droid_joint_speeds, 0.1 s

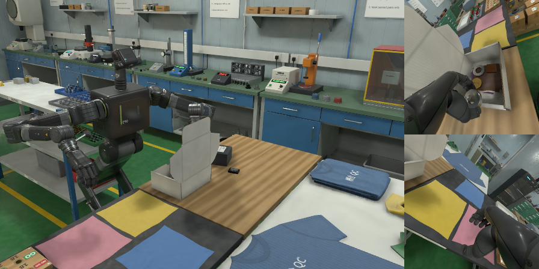R joints 112 106 -101 122 78 -58 16, 374 -458 976, 9 0 -100, 100 5 9, 58, tips 15 10 124, 21 83 126, 4 83 125, -13 84 121, -27 86 109. L joints 70 40 -60 112 71 -75 10, 456 79 948, -1 3 -100, -58 81 3, 43, tips 15 -17 124, 24 -73 125, 6 -77 125, -10 -42 56, -22 -42 51. Torso joints 267. Base. Camera 1515 -1076 1659, -61 71 -36, 76 65 1

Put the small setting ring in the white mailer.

[0.00, 0.00, 0.00, 0.00, 0.00, 0.00, 0.01, 0.39, 0.000, 0.000, 0.000, 0.000, 0.000, 0.000, 0.000, 0.000, 0.000, 0.000, 0.000, 0.000, 0.000, 0.000, 0.000, 0.09, -0.34, -0.12, -0.26, 0.10, -0.06, -0.37, 0.71, 0.000, 0.000, 0.000, 0.000, 0.000, 0.000, 0.000, 0.000, 0.000, 0.000, 0.000, 0.000, 0.000, 0.000, 0.000, 0.000, 0.000, 0.000, 0.00]
